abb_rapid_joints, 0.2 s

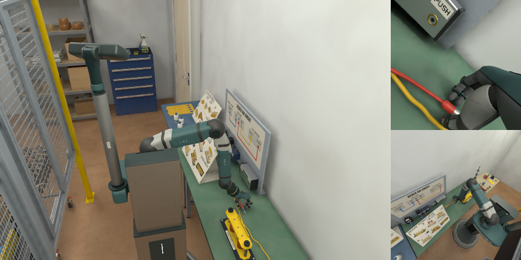R joints 101 65 110 -34 -8, -23 -501 15, -9 -2 -100, -8 -100 3, 26, tips 15 27 124, 24 67 125, 7 67 125. Torso joints 800. Base. Camera -1068 7 1234, 84 -18 -52, -21 -98 0
MoveAbsJ [100.5,65.3,110.1,-34.2,-7.8], vmax, fine, tool0;
g_MoveTo 25.9;
Set_thumb [15.0,26.5,124.1];
Set_index [24.3,67.4,125.0];
Set_middle [6.6,67.4,124.8];
Set_torso [799.9];
Set_base [0.0,0.0,0.0];

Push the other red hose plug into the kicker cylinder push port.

MoveAbsJ [100.5,65.6,110.0,-34.5,-7.8], vmax, fine, tool0;
g_MoveTo 23.8;
Set_thumb [15.0,28.8,124.2];
Set_index [24.3,65.3,125.0];
Set_middle [6.6,65.4,124.8];
Set_base [0.1,0.0,0.0];
